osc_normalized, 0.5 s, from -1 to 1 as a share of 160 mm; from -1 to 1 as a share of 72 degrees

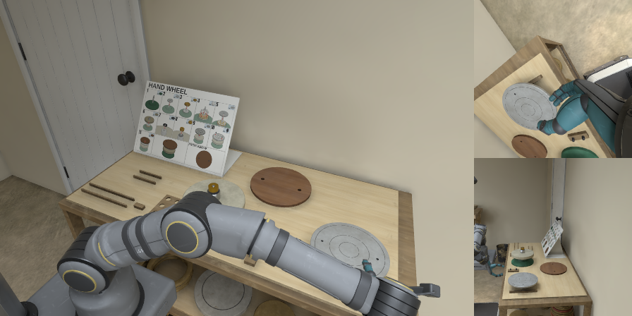R 284 -507 151, 96 17 -21, -21 -4 -98, 41, tips 12 12 104, 17 67 105, 3 66 105. Base. Camera -189 -417 701, 77 33 -55, 41 -91 2

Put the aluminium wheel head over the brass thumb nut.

[0.000, 0.003, -0.343, 0.000, 0.000, 0.000, 0.27, 0.005, 0.041, 0.000, 0.001, -0.036, 0.000, 0.000, -0.025, 0.001, 0.000, 0.000, 0.000]
